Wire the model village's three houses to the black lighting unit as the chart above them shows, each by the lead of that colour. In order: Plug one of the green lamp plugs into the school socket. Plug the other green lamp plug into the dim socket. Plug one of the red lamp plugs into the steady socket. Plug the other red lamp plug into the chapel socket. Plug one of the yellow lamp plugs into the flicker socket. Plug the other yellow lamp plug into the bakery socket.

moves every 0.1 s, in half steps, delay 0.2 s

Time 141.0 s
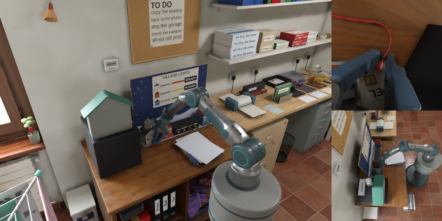C530 R478765585457588482424453454018e549647540

R582484493500458498522
R602490499500444496500
R619492500500436496500
R627492501500434496500
R629492502502432496500
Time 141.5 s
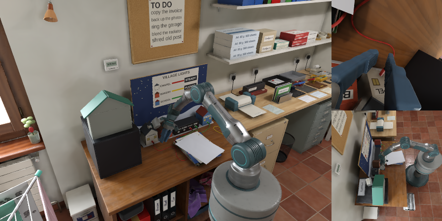C530 R500761583468589468447455428040e558640542

R629492502502432496500
R629492502502432496500
R629492504502432496500
R629492504502430496500
R627492505504430498500
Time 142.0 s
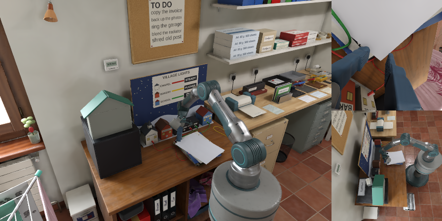C530 R531759584492590458495458410040e567638546

R627492507504432498500
R629492506504432498500
R630492508504432498500
R628492509504432498500
R626492509504432498500
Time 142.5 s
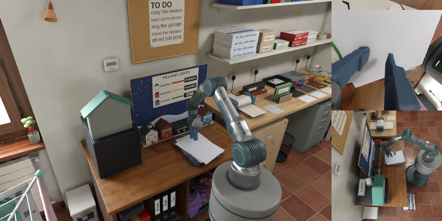C530 R560758586514592462542460418040e574633546

R626492509504432500500
R626492509504432500500
R624490509504432500500
R622490511504432500500
R622492511504432502500
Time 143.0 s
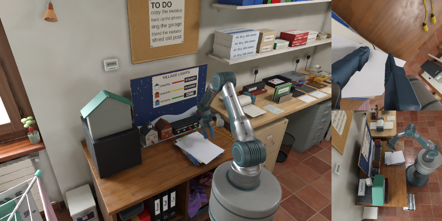C530 R592757588530593479581463454040e585624543

R622492511504432502500
R622492509504432502500
R614494510504432502500
R599502508502434502500
R575516508502440502500
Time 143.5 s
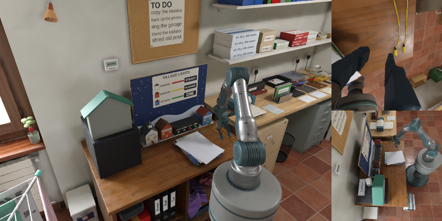C530 R622755591534594501594466506040e600616538

R549538505502450502500
R524548503502464500500
R508542499502480500500
R500526500502492500500
R500510498
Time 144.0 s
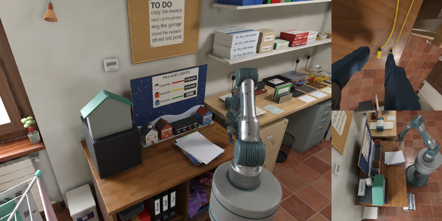C530 R636764593528595515583468546040e613618540

hold
hold
hold
R502522500500498500475
R506544499500496500500
